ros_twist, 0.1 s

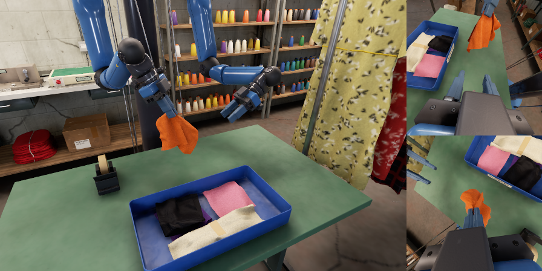R 435 -41 246, 18 42 -89, 66 -72 -20, 3. L 446 174 198, 1 -82 -57, -100 0 0, 44. Base. Camera 1112 -232 548, -79 36 -49, 42 91 -1

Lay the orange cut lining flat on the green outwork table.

right_twist: {linear: {x: 0.001, y: -0.002, z: -0.004}, angular: {x: -0.07, y: -0.26, z: 0.59}}
right_gripper: {position: 0.004}
left_twist: {linear: {x: 0.000, y: 0.000, z: 0.000}, angular: {x: 0.00, y: 0.00, z: 0.00}}
left_gripper: {position: 0.044}
cmd_vel: {linear: {x: 0.000, y: 0.000}, angular: {z: 0.00}}
